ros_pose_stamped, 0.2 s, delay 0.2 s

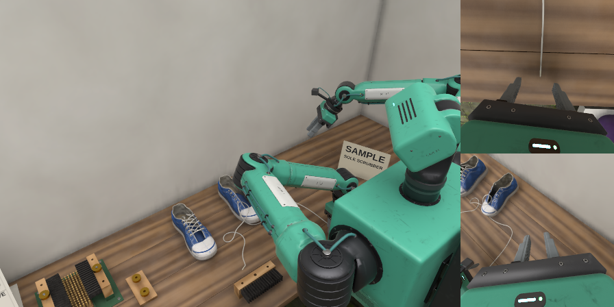R 656 -329 251, 37 40 -84, 75 -66 1, 29. L 356 -198 36, -9 2 -100, -16 -99 0, 67. Base. Camera -200 650 1073, 67 -46 -59, -58 -81 -3
right_pose: {position: {x: 0.6559, y: -0.3290, z: 0.2510}, orientation: {x: -0.874, y: -0.395, z: -0.260, w: 0.109}}
right_gripper: {position: 0.0287}
left_pose: {position: {x: 0.3557, y: -0.1983, z: 0.0355}, orientation: {x: -0.996, y: 0.080, z: 0.043, w: 0.006}}
left_gripper: {position: 0.0673}
base: {forward: 0.0000, left: 0.0000, turn_left: 0.000}

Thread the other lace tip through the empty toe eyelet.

right_pose: {position: {x: 0.6560, y: -0.3284, z: 0.2508}, orientation: {x: -0.875, y: -0.395, z: -0.259, w: 0.109}}
left_pose: {position: {x: 0.3540, y: -0.2008, z: 0.0334}, orientation: {x: -0.996, y: 0.077, z: 0.043, w: 0.005}}
base: {forward: 0.0000, left: -0.0001, turn_left: 0.000}
